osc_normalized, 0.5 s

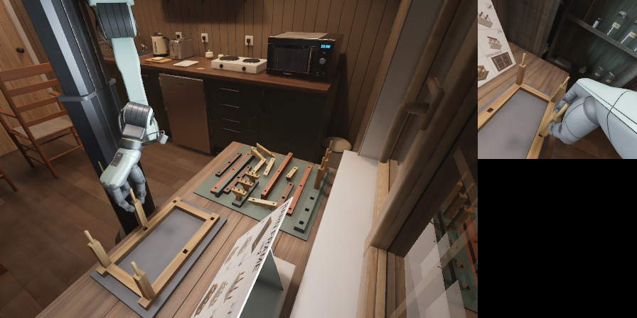R 210 -485 103, 13 -10 -99, -54 -84 1, 5, tips 20 39 148, 22 72 150, 8 54 76, -13 45 70. Base. Camera 533 -960 594, -1 82 -57, 100 1 -2

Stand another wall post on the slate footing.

[0.005, -0.008, -0.079, 0.000, 0.000, 0.000, 1.00, 0.000, 0.000, 0.000, 0.000, 0.000, 0.000, 0.000, 0.000, 0.000, 0.000, 0.000, 0.000, 0.000, 0.000, 0.000]
